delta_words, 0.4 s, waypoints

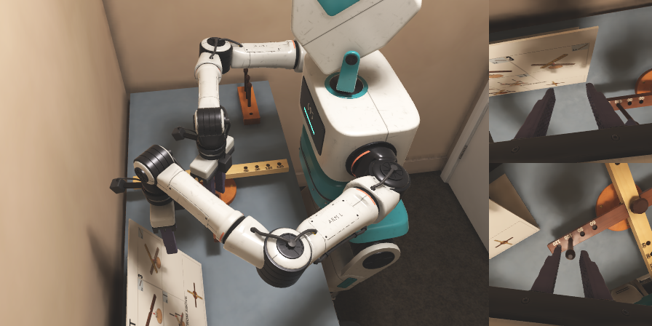R -79 931 717, 0 100 0, 48 0 88, 34. L -176 903 568, 0 100 0, -14 0 99, 56. Base. Camera 1143, 0 75 66, 100 0 0

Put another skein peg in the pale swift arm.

R right 12 up 22 away 68 tipaway 0 L right 0 B500500500
